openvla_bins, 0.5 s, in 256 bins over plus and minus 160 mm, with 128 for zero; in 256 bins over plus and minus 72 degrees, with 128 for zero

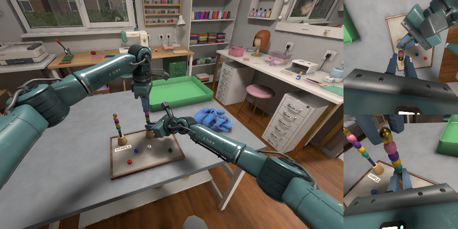R -105 52 659, -75 6 65, 54 -52 67, 10. L -106 -30 600, 0 80 61, -6 60 -79, 20. Base. Camera 520, 0 -80 -61

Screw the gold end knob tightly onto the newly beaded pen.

128 128 128 128 128 128 0 128 128 128 128 60 76 20 128 128 128
